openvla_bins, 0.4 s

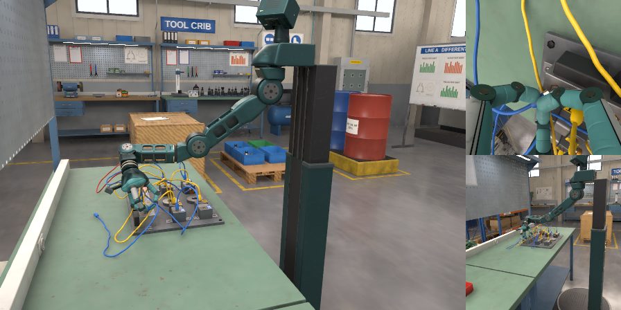R -298 197 1241, 44 89 -9, 5 8 100, 3, tips 0 -14 137, 0 0 129, -12 7 138. Base. Camera 1414, 2 -97 -24

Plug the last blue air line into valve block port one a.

125 127 129 130 126 132 0 128 126 130 131 130 130 126 129 130 128 128 128
